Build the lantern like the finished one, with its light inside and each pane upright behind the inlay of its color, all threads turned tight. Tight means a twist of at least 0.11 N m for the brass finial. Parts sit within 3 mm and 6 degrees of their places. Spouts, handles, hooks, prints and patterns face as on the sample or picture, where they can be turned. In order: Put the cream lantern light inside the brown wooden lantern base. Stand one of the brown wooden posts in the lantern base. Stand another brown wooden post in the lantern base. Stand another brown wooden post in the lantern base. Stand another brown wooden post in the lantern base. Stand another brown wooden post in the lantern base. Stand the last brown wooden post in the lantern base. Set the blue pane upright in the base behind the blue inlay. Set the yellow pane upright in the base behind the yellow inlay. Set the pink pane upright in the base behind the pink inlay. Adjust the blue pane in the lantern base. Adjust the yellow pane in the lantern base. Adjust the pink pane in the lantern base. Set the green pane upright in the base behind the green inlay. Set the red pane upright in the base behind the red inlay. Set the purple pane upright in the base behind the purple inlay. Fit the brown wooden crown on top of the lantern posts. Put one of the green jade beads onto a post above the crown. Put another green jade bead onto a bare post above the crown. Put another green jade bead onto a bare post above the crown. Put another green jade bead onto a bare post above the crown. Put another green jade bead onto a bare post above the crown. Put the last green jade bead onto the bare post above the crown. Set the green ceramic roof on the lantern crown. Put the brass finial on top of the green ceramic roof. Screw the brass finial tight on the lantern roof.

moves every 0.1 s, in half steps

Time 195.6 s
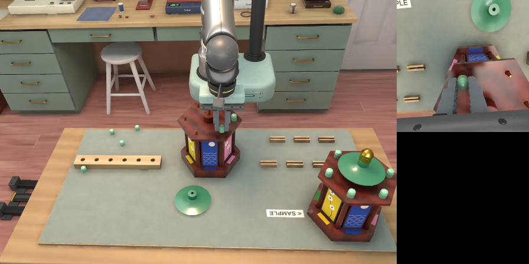C542 R512654424500600501400500503015e508549502

R500518500
R500514500
hold
hold
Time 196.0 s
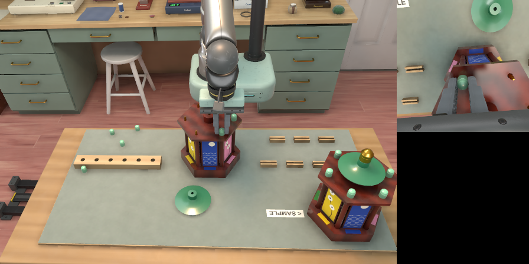C542 R512656424500600500400500503015e508550501

R500502500500500500515
hold
hold
hold
R500498500
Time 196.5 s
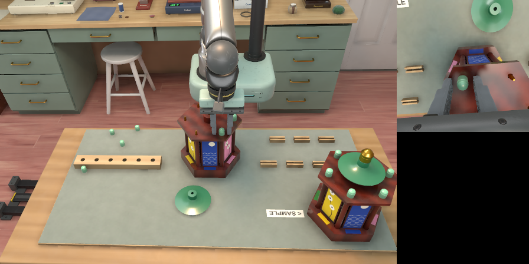C542 R512657424500600500400500503030e508550501

R500488500
R500476500
R496464500
R486460503
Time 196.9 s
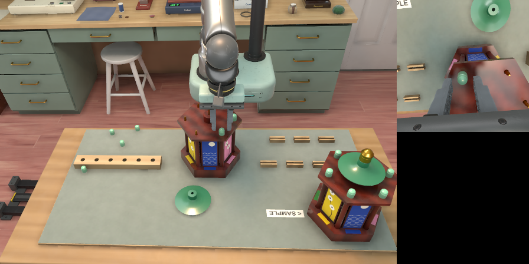C542 R511652424500600500400500503030e508549503

R464468509
R441482521
R420494533
R407500542
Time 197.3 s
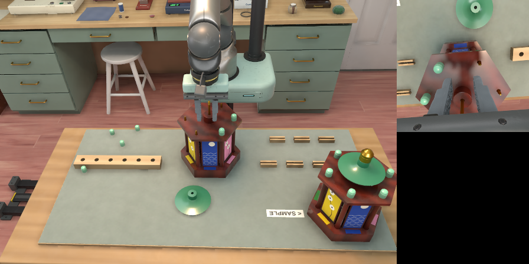C542 R499647429500600500400500503030e506547509

R403506551
R405510557
R407514560
R411518563
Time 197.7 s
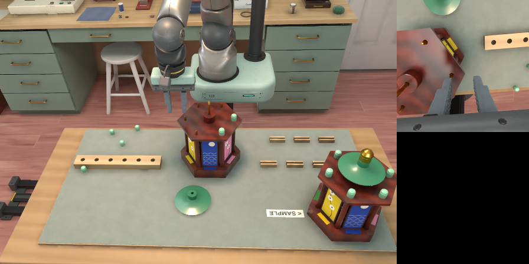C542 R478649441501600500400501503030e504546515

R413526564
R418532564
R421540565
R425548565
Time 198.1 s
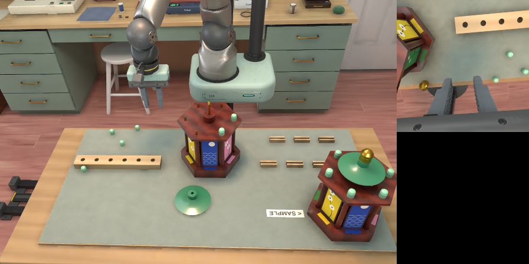C542 R460656455501600500400501503030e500546517

R431558564
R436566559
R445574555
R453582548
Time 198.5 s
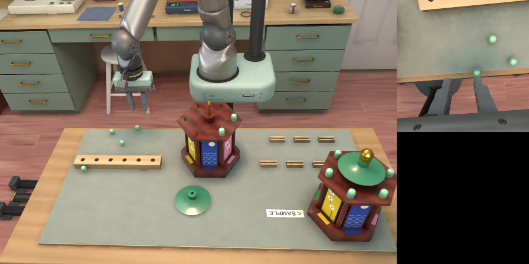C542 R446671469501600500400501503030e491548513

R464584536
R475580526
R488558515
R495534507
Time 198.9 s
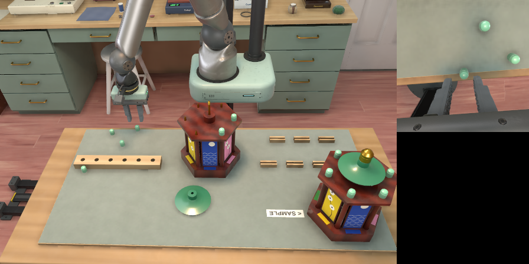C542 R440687475501600501400501503030e480554505

R499514503
R500504500
hold
hold
R500508500498500501500
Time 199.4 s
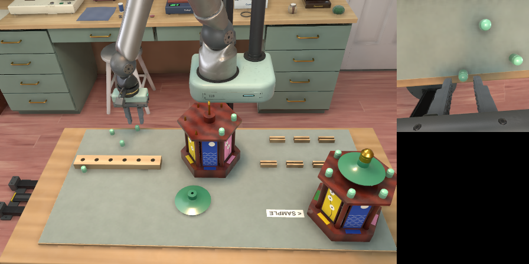C542 R440689475500600500400500503030e479555504

R500518500
R500528500
R499532498
R500526500
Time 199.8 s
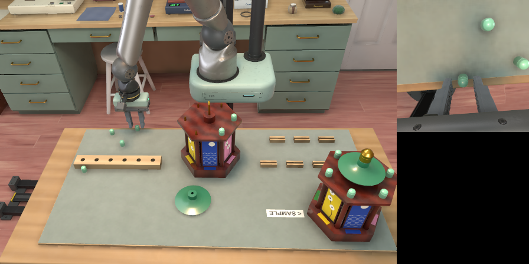C542 R439695475500600500400500503030e475557502

R500516500
hold
hold
R500500500500500500470
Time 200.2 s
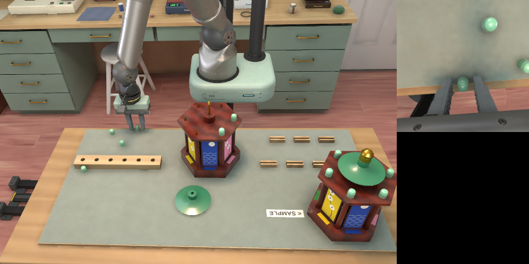C542 R439697475500600500400500503030e474558501

hold
hold
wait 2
R500494500
R500486500
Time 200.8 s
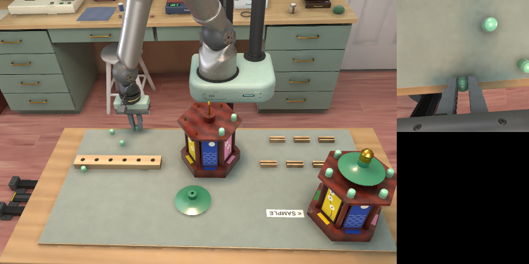C542 R439696475500600500400500503015e474558501

R510472502
R521458503
R540446504
R559440506500500500500
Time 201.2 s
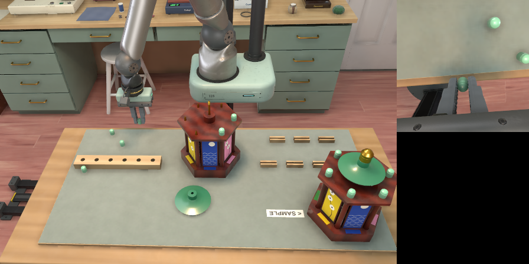C542 R444688476500600500400500503015e483553506

R573438503
R580438500
R584438494
R583440487
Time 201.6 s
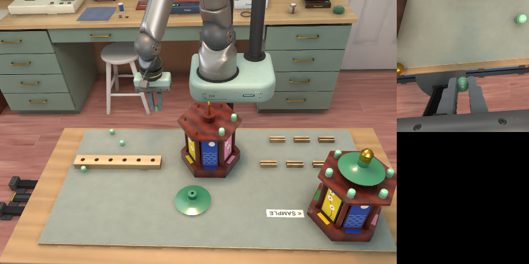C542 R462674475499600499400499503015e500545519

R583440483
R582440477
R582444472
R582446468
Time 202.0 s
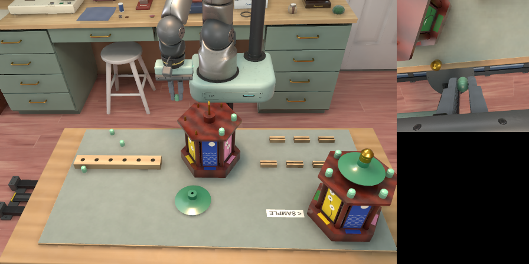C542 R480661471499600500400499503015e510543533

R584450462
R584454458
R585464455
R585476455
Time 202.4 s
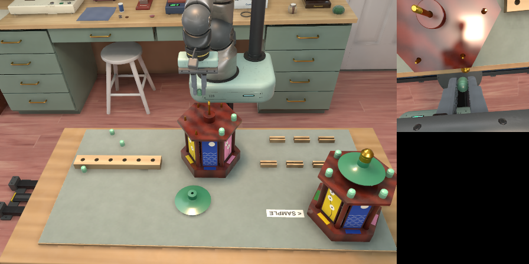C542 R499650462499600500400499503015e514543537

R575492458
R559504466
R538510477
R519510488
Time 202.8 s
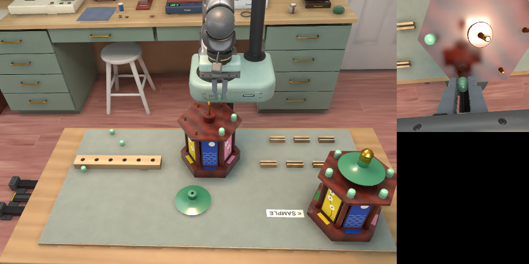C542 R512650454499600500400499503015e513543531

hold
hold
R500500500
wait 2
R500506500
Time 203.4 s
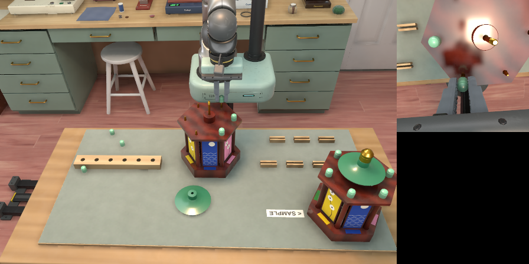C542 R513651454500600499400500503015e513543530

R500512500502500499500
R500518500
R500522500
R500520500
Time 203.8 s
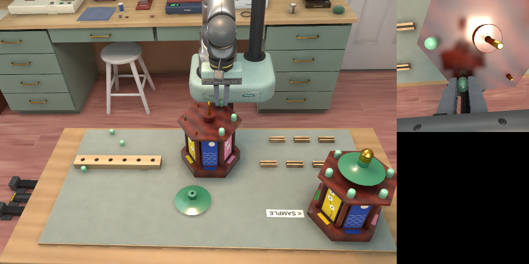C542 R513655454500600500400500503015e512543527

R500514500
hold
hold
R500502500500500500516
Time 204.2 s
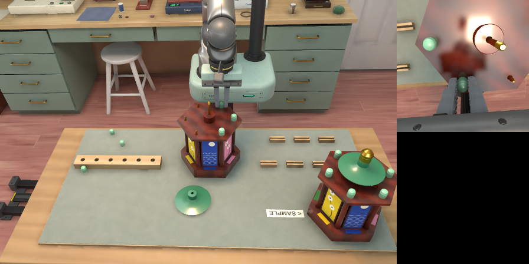C542 R513656454500600500400500503015e512543526

hold
hold
hold
R500498500
R500490500
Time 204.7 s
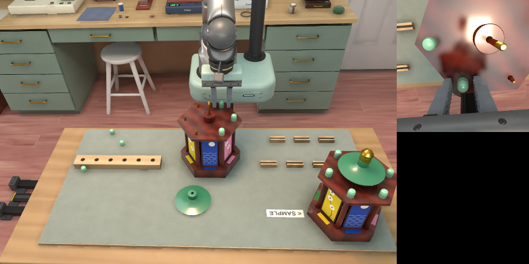C542 R513657454500600500400500503031e512543526

R500480500
R496466502
R487458504
R465466506
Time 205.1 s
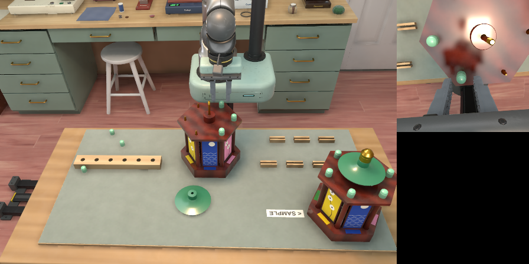C542 R511650454500600500400500503031e513543531

R442478509
R420494511
R407506511
R403518506
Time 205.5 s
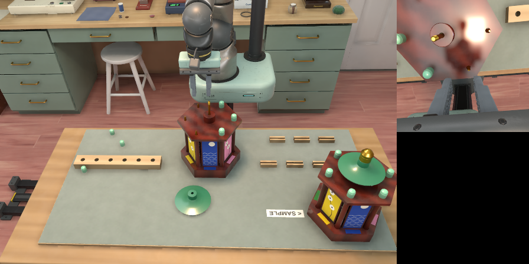C542 R495648456500600500400500503031e512543532

R403524502
R404532501
R406538500
R407542497
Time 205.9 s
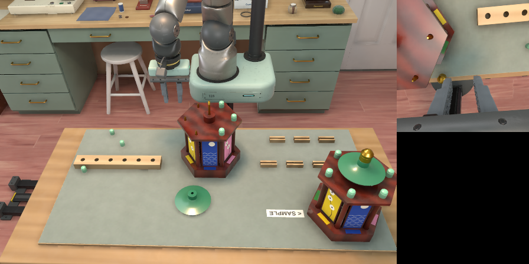C542 R474654457501600500400501503031e506544523

R409546497
R411550497e446518451
R414554498e441520454
R416556497
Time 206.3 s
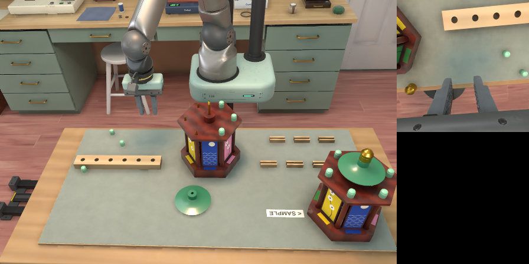C542 R454666456501600500400501503031e494548512

R422560497
R423564498
R427566501
R437562500
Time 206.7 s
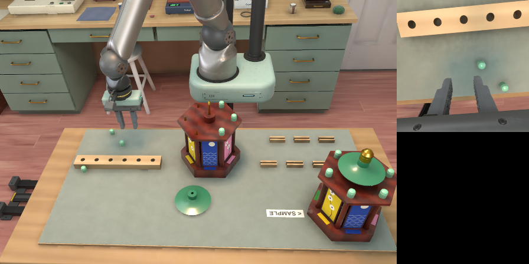C542 R437680456501600501400501503031e480556501

R451556500
R470540502498500501500
R485524501
R496510500
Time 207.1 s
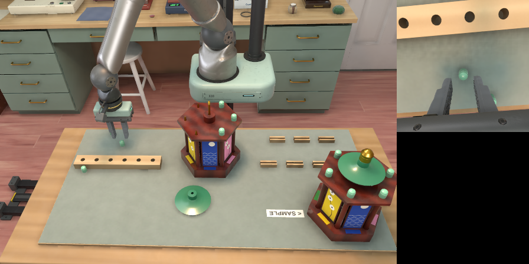C542 R429689456500600500400500503031e472561497

hold
hold
hold
R500508500
